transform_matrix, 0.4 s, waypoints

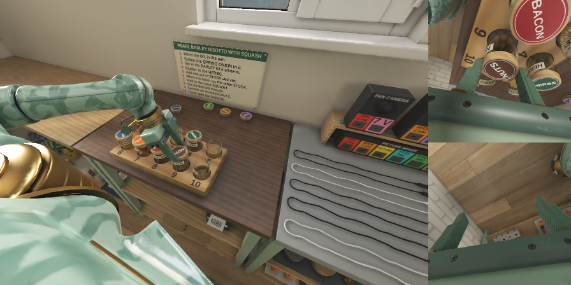R 28 -605 729, 0 -1 -100, -1 100 -1, 110. L 340 358 932, 20 -32 -93, 85 53 0, 54. Base. Head 40 45. Camera 156 52 1308, 54 45 -71, 64 -77 0
right matrix: -1.000 -0.010 0.003 0.028 -0.010 1.000 -0.010 -0.605 -0.003 -0.010 -1.000 0.729; gripper: 0.110
left matrix: -0.488 0.849 0.202 0.340 0.788 0.528 -0.318 0.358 -0.376 0.004 -0.926 0.932; gripper: 0.054
base: 0.000 0.000 0.000
head: 0.699 0.787

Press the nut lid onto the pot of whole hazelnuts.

right matrix: -1.000 -0.010 0.003 0.029 -0.010 1.000 -0.009 -0.605 -0.003 -0.010 -1.000 0.728
left matrix: -0.488 0.849 0.202 0.340 0.787 0.528 -0.318 0.358 -0.377 0.004 -0.926 0.932; gripper: 0.040
